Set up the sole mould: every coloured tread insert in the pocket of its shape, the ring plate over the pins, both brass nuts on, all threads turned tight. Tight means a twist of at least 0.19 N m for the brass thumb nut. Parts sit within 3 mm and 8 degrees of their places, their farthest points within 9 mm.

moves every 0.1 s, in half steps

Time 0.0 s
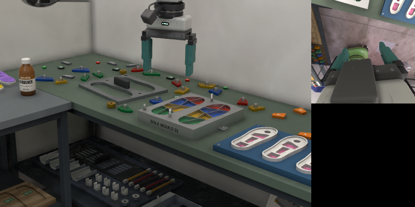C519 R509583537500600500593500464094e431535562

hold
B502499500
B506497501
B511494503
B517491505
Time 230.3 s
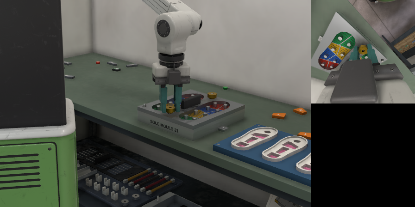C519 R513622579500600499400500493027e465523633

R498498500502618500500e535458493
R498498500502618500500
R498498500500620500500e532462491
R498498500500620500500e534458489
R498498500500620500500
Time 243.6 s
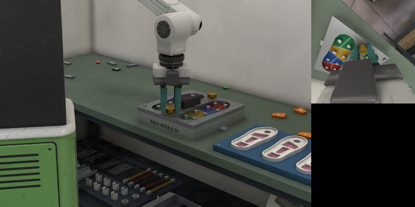C519 R513623578500600500400500502026e464524633

R498500500500616500500e533460495
R500500500500616500500
R500498500500616500500e534460491
R500498500500616500500
R500498500500608500511e528466490
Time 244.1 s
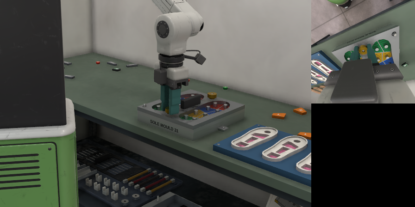C519 R512623578500600500453500588026e472515631

R500498500500578500500
R500498500500544500500
R500498500500518500500
hold
hold
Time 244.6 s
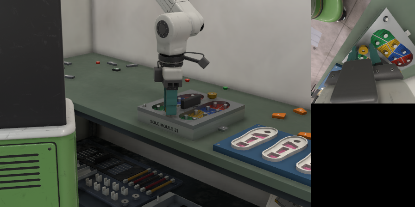C519 R512623578500600500490500599037e475511630

hold
hold
R500500500500466500500
R500500500500432500500e487514506
R498500500500406500500
R500500498500392500500
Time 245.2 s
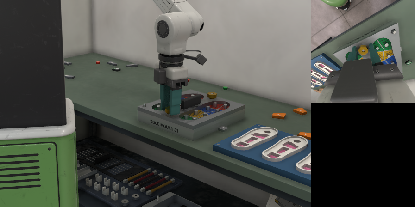C519 R512623578500600500442500581037e472514631

R500500500500386500500e470536508
R500500500500386500500
R500500500502386500500e473536504
R500500500502384500500
R500498500500384500500e469538501
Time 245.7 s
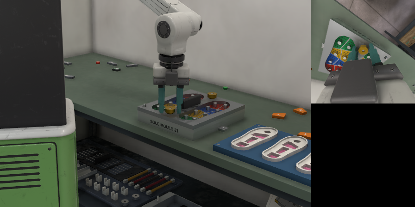C519 R512623579500600500401500490037e464525633

R498500500500384500500
R500500500500386500500
R500500498500386498500e467546493
R500498500500384500500
R500500498500384500500
